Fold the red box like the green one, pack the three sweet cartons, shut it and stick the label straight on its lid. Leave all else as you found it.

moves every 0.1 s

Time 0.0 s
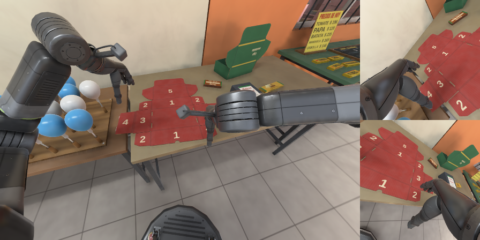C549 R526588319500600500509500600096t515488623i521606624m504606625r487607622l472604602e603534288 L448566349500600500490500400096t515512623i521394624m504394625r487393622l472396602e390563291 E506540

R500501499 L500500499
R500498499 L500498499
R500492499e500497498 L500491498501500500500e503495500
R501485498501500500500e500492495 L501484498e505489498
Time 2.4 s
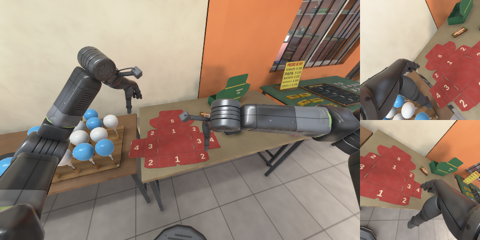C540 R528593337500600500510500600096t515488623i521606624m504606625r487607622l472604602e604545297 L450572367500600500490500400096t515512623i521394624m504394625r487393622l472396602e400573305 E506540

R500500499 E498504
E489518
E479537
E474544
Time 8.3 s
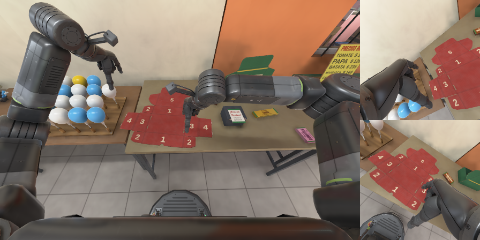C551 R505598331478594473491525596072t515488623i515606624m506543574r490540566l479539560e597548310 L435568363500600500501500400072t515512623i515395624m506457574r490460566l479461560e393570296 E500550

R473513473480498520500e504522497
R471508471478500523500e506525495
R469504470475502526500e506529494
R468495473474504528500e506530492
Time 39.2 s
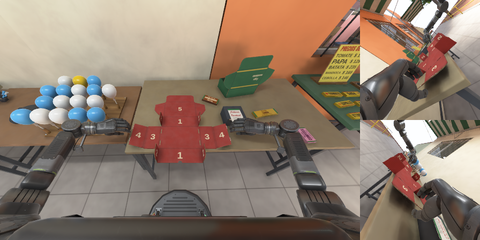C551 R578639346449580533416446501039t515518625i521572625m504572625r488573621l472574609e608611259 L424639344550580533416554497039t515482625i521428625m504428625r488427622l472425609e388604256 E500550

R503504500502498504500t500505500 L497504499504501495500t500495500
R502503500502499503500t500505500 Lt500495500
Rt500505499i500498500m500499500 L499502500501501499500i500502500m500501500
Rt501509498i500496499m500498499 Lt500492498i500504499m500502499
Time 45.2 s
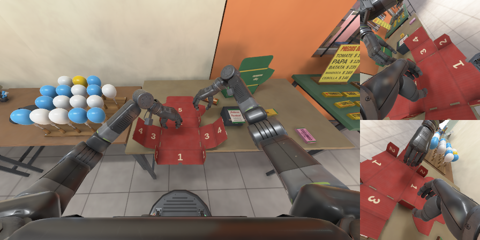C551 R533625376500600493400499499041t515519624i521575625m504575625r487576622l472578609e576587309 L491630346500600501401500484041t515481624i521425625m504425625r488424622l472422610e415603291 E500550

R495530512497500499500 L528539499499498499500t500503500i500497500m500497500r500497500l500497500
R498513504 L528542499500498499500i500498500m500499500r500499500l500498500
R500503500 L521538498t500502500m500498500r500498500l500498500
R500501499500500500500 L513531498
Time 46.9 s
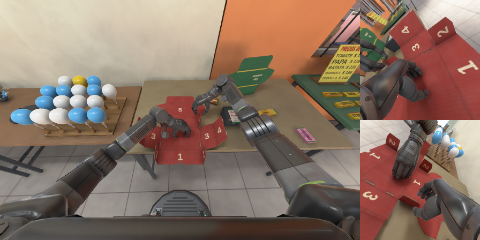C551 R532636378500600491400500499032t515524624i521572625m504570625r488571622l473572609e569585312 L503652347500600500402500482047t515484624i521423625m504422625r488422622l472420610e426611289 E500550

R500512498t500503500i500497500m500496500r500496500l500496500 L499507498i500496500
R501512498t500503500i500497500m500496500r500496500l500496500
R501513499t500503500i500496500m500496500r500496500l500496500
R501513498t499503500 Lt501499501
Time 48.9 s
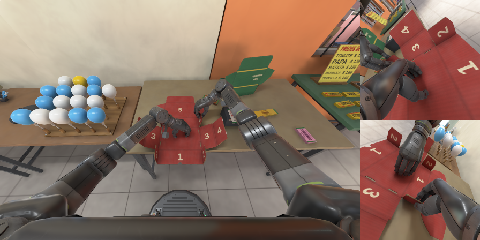C551 R532642377500600491400500499000t515537624i521552624m503552626r487551622l473550610e568588311 L503652347500600500402500482048t515485624i521422625m504422625r488422622l472420610e426611289 E500550

Rt501516495i500495498m501495498r501498499 Li500502500
R500500499502500500500m501494497r501497499 Lt501497500
R499498494508500500500i499495498
R498495489513500500500m500493497
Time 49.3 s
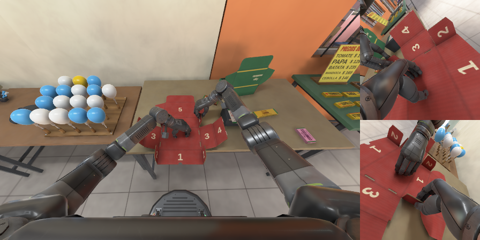C551 R532642376500600499400500498000t515538624i521552624m504552626r488552622l473549610e572592308 L503652347501600500402501482048t515485624i521422625m504422625r488422622l472420610e426611288 E500550

R498494484515500500500
R498494481517500500500 Lt501496501
R497495479518500501500 Li500503501
R496496477518500501500
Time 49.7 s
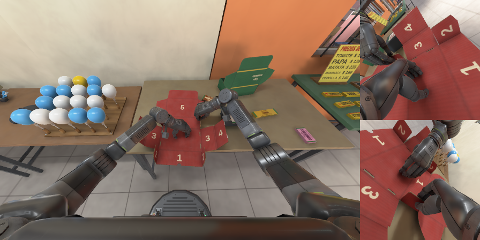C551 R531639369500597524400500499000t515538624i520552625m504551626r488551622l473549610e584605294 L503652346501600500402501482046t518483625i522423626m504422625r488422622l472420610e426611289 E500550

R496498473518500501500 Li500502500
R497502469518500500500 Lt497498500i499501500
R497508467515500500500
R497514468512499500500 Lt494498500i499499500
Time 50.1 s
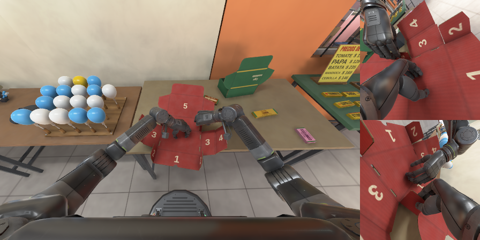C551 R531639358500588548400500499000t512538624i520553625m504551626r488550622l473549610e593613277 L503652346500600500402500482045t518484625i521426626m504422625r488422622l472420610e426611289 E500550

R498520472508499500500t505513495i500492497m501495497 Li499497500
R498523478505500500500 Lt494498499
R499519487502500500500t508514495r500499500 Lt494499499i499497499
R499513494m500496498l501498499 Lt494499499i500496499
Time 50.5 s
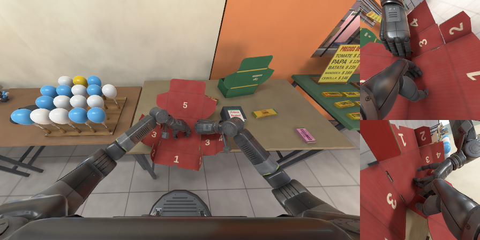C551 R530644352499583556400500499000t512538624i521553625m504550625r488549622l472550610e597617266 L503652346500600500402500482045t516483624i520424625m504422625r488422622l472420610e426611289 E500550

Lt495499500i500496500
Rt507514496r500498499l500499500 Lt494500500
Rt507515495 L498506501500500500500t495499501i500500501m500500501r500501500
Rt508524490i499487494m501493497r500497499 L498492500t498497500i500501500l500501500
Rt509530485i499483491m501492495r501497498l500499499 L498472499t499493499i500503500m500502500r500502500
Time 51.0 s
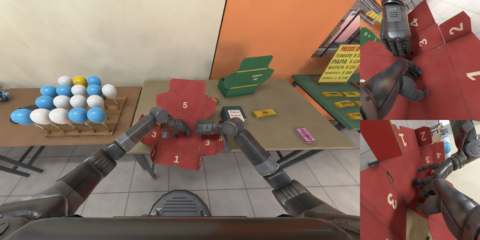C551 R530644351499583556400500499000t514538624i521553625m504550625r487549621l472549610e597617265 L502651346500600499402499481045t513482625i521422625m504422625r488422622l472420610e426610289 E500550

Rt509530485 L500455499t501501500i500502500r500501500
Rl501499499 L500451497t501501500r500501500
Rt509529486i501483492m501491496 L496455493503501500500t501500500r500502500l500502500
Rr500498499 L489461488507501501500t501493499i500503500m500501500r500503500l500503500
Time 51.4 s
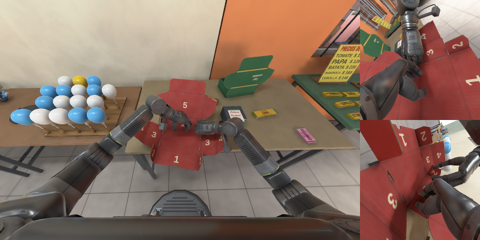C551 R530644351499583555400500499000t514540623i519553624m504550625r488549621l472549609e597617265 L502631344500600502402500482042t515480624i521424625m504424625r488424622l472421610e422606293 E500550

R500509498 L482474483511502501500t500499500m500503500l500502500
R500511498 L477490479514504501500t500497500m500501500r500502500l500503500
R500512498 L474501477515504502500t500503501l500499500
R500513498 L473504477516504502500t500500501r500502500l500503500
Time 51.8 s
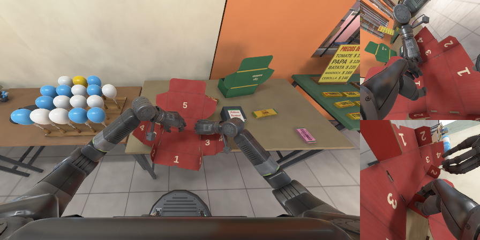C551 R531644351499583556400499499000t516539623i524553625m504550625r488549621l473549609e597617265 L493624337498598522401501486036t515477624i520427625m504425625r488427622l472424610e410606286 E500550

L473505477516504501500t500494499i500504500m500502500r500502500
R500513498t503530485i496485493 L474505477516504501500t500498500i501503500m500503500r500503500l501502500
R500513499 L474505478516504502500m500504500r500502500l501502500
L474505478516504502500t500497500i500501500m499500500r500502500l500502500
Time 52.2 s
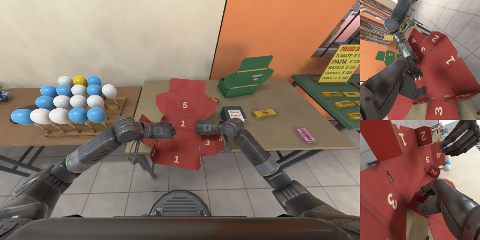C551 R530644351499583556400499499000t516539623i526553625m504549625r488548621l473549609e597617265 L481625328498589545400502493032t515475624i521429625m504428625r488430622l473427610e394605270 E500550

L474506478516504502500t500501500m499500500l500500499
L474506479516504502500t500499500l500501500
L482504485512503501500t500494499i500503500m500503500l500501500
L493502494t500501500i500501500
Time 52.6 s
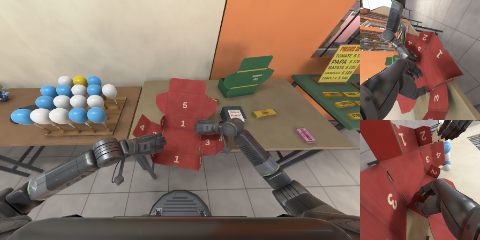C551 R531644352499583556400499500000t516539624i527553625m504549625r488548621l473549609e597617265 L471626319499577564400500498028t515473624i521431625m503429625r488431622l472428609e381598252 E500550

hold
Lt500503500
Lt500501500
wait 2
L500502502
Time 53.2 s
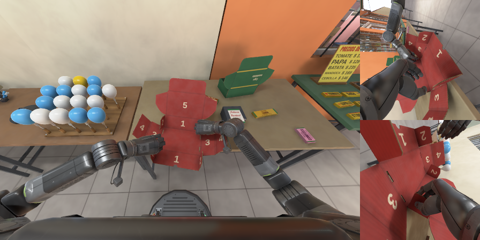C551 R531644351499583556400499500000t516539623i527553625m504549625r488548621l473549609e597617265 L471626319499576564400500499029t515475624i521431625m504431625r488431622l472429609e381598252 E500550

hold
hold
L501501516492502501500t500501500l500499500e506501521
L502500532484503502500t500502500i500499500m500499500r500499500
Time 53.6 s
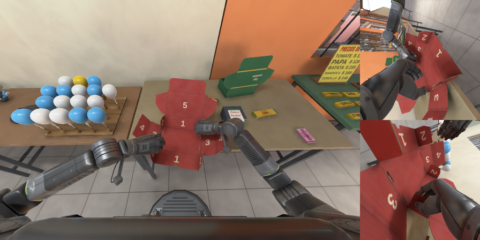C551 R531644352499583556400499500000t516539623i527553625m504549625r488548621l473549609e597617265 L471627322499579561400500499029t515475624i521431625m504431625r488431622l472429609e382598255 E500550

L503498540481504502500
L503497538481504501500i500498500r500498500l500499500
L502497537482504501500r500499500
L502498538482504501500t500501500m500499500r500499500l500498500
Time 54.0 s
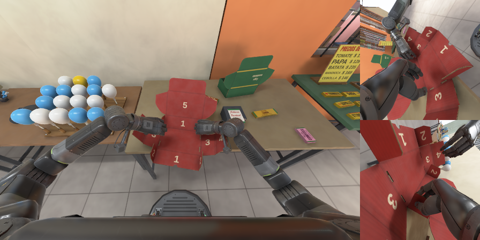C551 R531644351499583556400499500000t516539623i527553625m504549625r488548621l473549609e597617265 L472626337500593537400498506032t515477624i521429625m504430625r488429622l472427609e390596275 E500550

L503499538481504501500i500499500r500499500
L503499538481504502500t500502500i500499500m500498500
L502500538482503502500r500499500
L502501537482503502500t500501500r500501500l500502500
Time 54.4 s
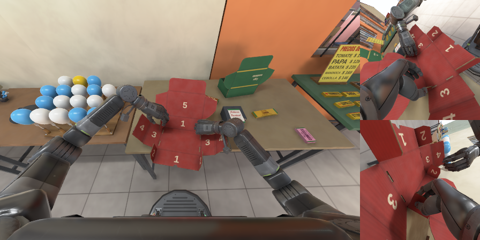C551 R530644351499583556400499500000t516539623i527553625m504549625r488548621l473549609e597617265 L472625352500599510401499512035t515478624i521428625m504428625r488428622l472426609e404592294 E500550

L502509532485503501500t501495500i500502500m501502500r500502500
L501517524489502501500t500498500
L499522514494501501500t500496500i500504500m500504500r500504500l500503500
L499524506498500501500t500496500m500501500r500505500l500505500
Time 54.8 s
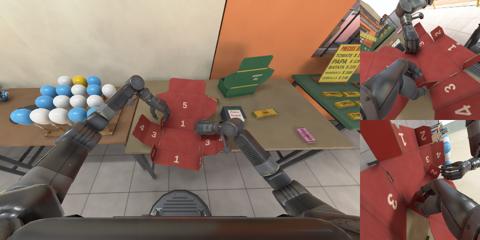C551 R530644351499583556400499500000t516539623i527553625m504549625r488548621l473549609e597617265 L473630361499600492401501516030t515475624i521431625m504430625r488430622l472428609e417588304 E500550

L500524501t501486497i500507498m500503499r500505500
L500522500t500498500i500504500m500504500
L500514500t500500501
Lt500503501i500498501m500499501
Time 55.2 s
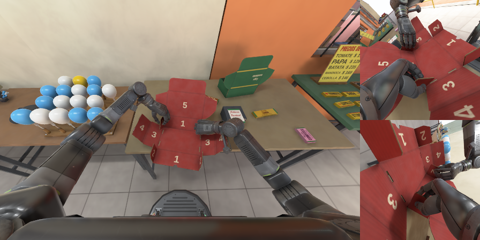C551 R530644351499583556400499500000t516539623i527553625m504549625r488548621l473549609e597617265 L473638361499600492401500516019t515469624i521436625m504434625r488435622l472433609e419591303 E500550

Lt501488497i500505498m500502499
Lt500499500i500502500m500502500r500502500l500503500
Lt499499501i500503500m500504500r500505500l500506500
Lt499502502i500501501m500504501r500505500
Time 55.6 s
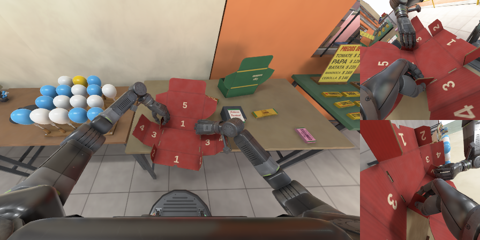C551 R530644351499583556400499500000t516539623i527553625m504549625r488548621l473549609e597617265 L473638361499600492401500516014t515466624i521438625m504436625r488437622l472436609e419591303 E500550

Lt500498501i500503501m500504501r500505500l501506500
Lt500496500i500504500m500505500r500505500l501506500
Lt500495500i500505500m500506500r500505500l500506500
Lt500495500i500506500m500506500r500505500l500506500
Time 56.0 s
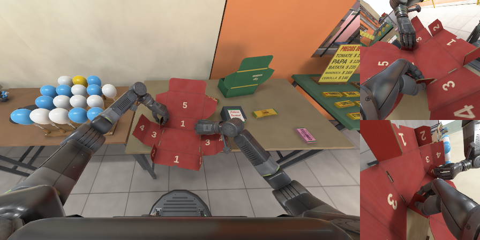C551 R530644351499583556400499500000t516539623i527553625m504549625r488548621l473549609e597617265 L473638361499600492401500516006t515463624i521442625m504442626r488444622l472443609e419591303 E500550

Lt500495500i500505500m500506500
Lt500501500i500506500m500505500r500500499l500501500
L499502501t501488496i500505498m500503498r500503499l501502499
Lt503475489i499510494m500505496r501504498l501503499
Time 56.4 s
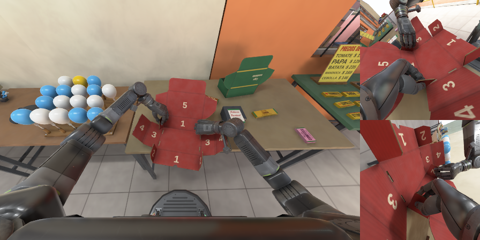C551 R530644351499583556400499500000t516539623i527553625m504549625r488548621l473549609e597617265 L473638362499600492401500516000t515463625i521448626m504447626r487445622l472445610e419591303 E500550

Lt504466483i499514492m501507495
L500502501r501505498
L501503501t504470485i498516493m501509496l501503499
L502504501t503470485
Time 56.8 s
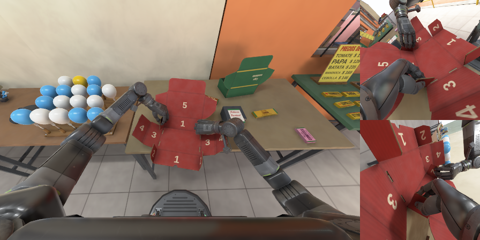C551 R530644351499583556400499500000t516539623i527553625m504549625r488548621l473549609e597617265 L473638362499600493401500517000t516460624i525448625m505446625r488446622l473446609e420591303 E500550

hold
hold
L500504501
hold
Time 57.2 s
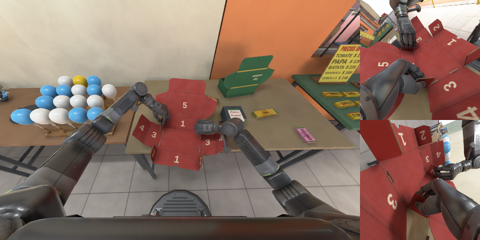C551 R530644351499583556400499500000t516539623i527553625m504549625r488548621l473549609e597617265 L474638362499600493401500516000t517460624i526448625m505447625r488447621l473447609e420591304 E500550

hold
R500510499 Li494516492
R500507499
R500505500
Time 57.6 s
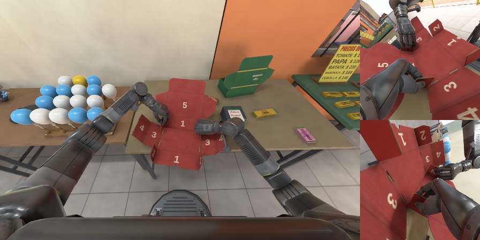C551 R531643351500583556400500500000t516539623i527553625m504550625r488548621l473549609e597617265 L474638361499600492401500516000t516459624i519447625m505447625r488447621l472447609e420591303 E500550

R499503499t502523490i494489495m501494496 L499504501
R499503499t500508498i498497499m500498499r500499500
Rt500499500i501500500m499500500r500501500l500501500
Rt500499500i501501500m499501500r500501500
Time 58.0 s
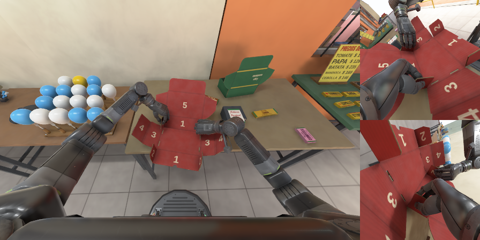C551 R531643351499584555400500499000t516537624i526554625m504551626r488549621l473549609e597617265 L474638362499600492401500516000t515459624i518447625m505447625r488447621l472447609e420591303 E500550

Rt500499500i502502500m500502500r500502500l500503500
Rt500499499i501502499m500503499r500503500l500503500
Rt500495500i500506500m500509500r500510500l500507500
Rt500488500i497512500m500514500r500516501l500516501
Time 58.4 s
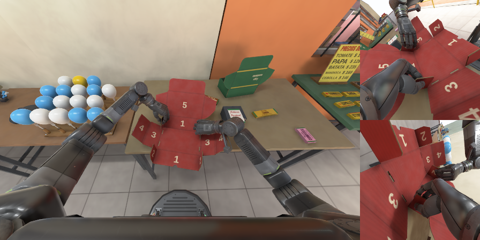C551 R531644351499584554400500499009t515534624i527559625m504557625r488556621l473555609e597617265 L474638362499600492401500516000t515459624i518447625m505447625r488447621l472448609e420591303 E500550

Ri496509500r500513501
Rt500495500i497505500r500507500l500509500
Rt500501500i497501500l500504499
hold
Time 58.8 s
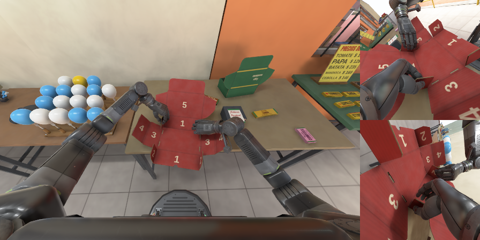C551 R531644351499584554400500499025t515527624i522566625m504566625r488566621l473567609e597617265 L474638362499600492401500516000t515459624i518447625m505447625r488447621l472448609e420591303 E500550

R500501500499500500500l500502500
R501498501493502501500
R501496502486503501500i499500500
R502495503483504501500
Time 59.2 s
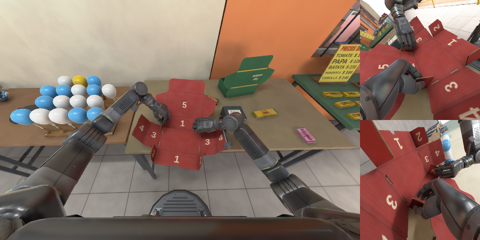C551 R531643351500591542400499502024t515528624i521566625m504566625r488566621l473569609e596616269 L474638362499600492401500516000t515459624i518447625m505447625r488447621l472448609e420591303 E500550

R502495503482504501500 Lt503471486m500509495l500501500
R502494503482504501500
R502495503483504502500
R502495502483505502500
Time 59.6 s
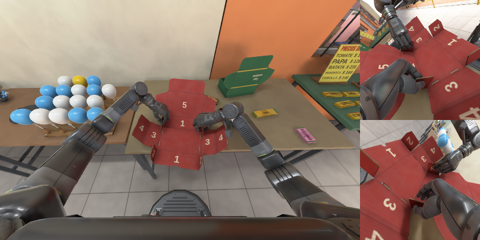C551 R532640351500599517400498509024t515528624i521566625m504566625r488566621l473569609e593612278 L474638362499600492401500516000t515459624i518447625m505447625r488447621l472448609e420591303 E500550

R502495502483505501500
R502495503483504501500
R502496503484504501500
R502498501490502501500
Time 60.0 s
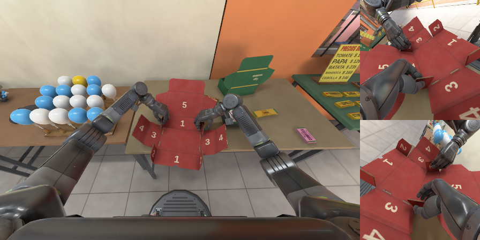C551 R533638352499600493401500515024t515528624i521566625m504566625r488566621l473569609e589608286 L474638362499600492401500516000t515459624i518447625m505447625r488447621l472448609e420591303 E500550

R500500500496501500500
hold
Rt500501500i500499500m500497500r500498500l500497500
Rt500504500i500496500m500495500r500496500l500495500
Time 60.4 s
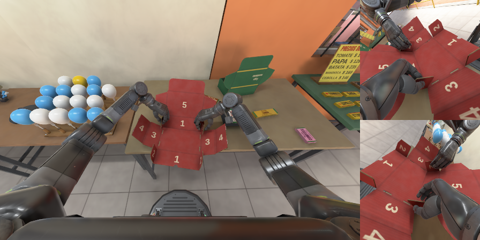C551 R533638352499600491401500515022t515528624i521566625m504565625r488565621l473567609e589608287 L474638362499600492401500516000t515459624i518447625m505447625r488447621l472448609e420591303 E500550

Rm500495500r500496500l500495500 Lt502472486i501518491l499501500
Ri500496501m500495500r500496500l500495500
Rt499503501i500496501m500495500r500496500l500495500 Li500517492r500503499l500502500
Ri500495500m500494500r500496500l500495500 Li496513494
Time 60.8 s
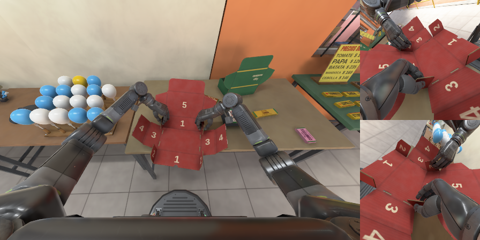C551 R533638352499600492401500515012t515532625i521561626m504558626r488560621l473561609e589608287 L474638362499600493401500516000t516459624i520447625m505447625r488447621l471449610e420591303 E500550

Rt500504500i500493499m500494500r500496500l500495500 Li497514493
Rt500506500i500493500m500494500r500496500l500495500 Li501518492l502501499
Rt500506500m500495500r500495500l500495500
Rt500504500i500495500r500495500l500496500 Li502520491
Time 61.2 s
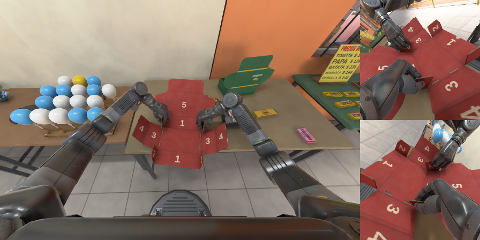C551 R533638352499600492401500515002t515536625i521553626m504553626r488555622l472555609e589608287 L474638362499600492401500516000t515458623i517446625m504447625r487447621l471449609e420591303 E500550

Rt501511495i500494497m501496497r500492500l500494500
Rt503523489i499489494m501493495r500497499l500498499
Rt505532483i499486492m501491494r501495498l501497499
R501502500t504531485i499488494r501494497
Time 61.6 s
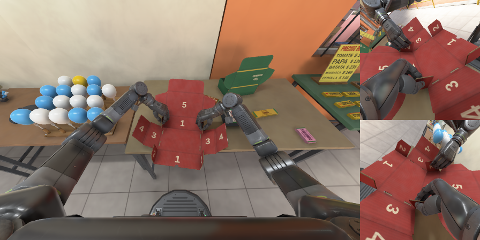C551 R533638352499600492401500515000t515539624i523550624m504552625r487553622l472553609e589608287 L474638362499600493401500516000t515458624i519446625m504447625r487447622l471449609e420591303 E500550

R502502500i498487494r501495498
hold
Rr501495498
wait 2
R500504495506499499500 L499505495505498500500
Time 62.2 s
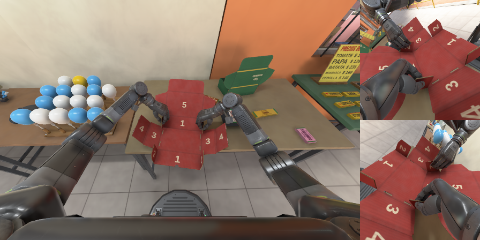C551 R533638352499600492401500514000t515539624i520551624m504552625r487553622l472553609e589608288 L474638362499600493401500516000t515458624i519446625m504447625r487447622l471449609e420591303 E500550

R499506491512498498500 L499506491511496499500
R498508487516498497500 L498507487516496498500t501473487i501519491
R498510486517500498500 L498509486518498497500
R498511487518501498500 L498510486518499497500
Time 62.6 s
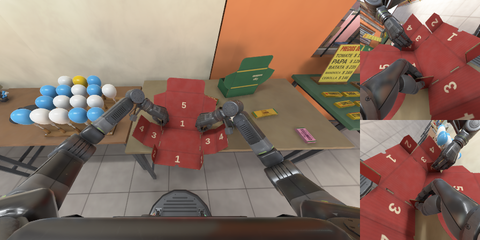C551 R532640348501599513401500511000t515539623i520551625m504552625r487552622l472552609e594612279 L474639359502599513401500512000t515458624i519446625m505447625r487447622l472449609e410597294 E500550

R499512487518501497500 L498512487519500498500
R499513489518500497500e507512467 L498513487519500498500i500518492
R499513491518499498500t504529486m500491496r501495497l502498499 L497513488518499498500
R499513494518499498500 L497514490517498498500
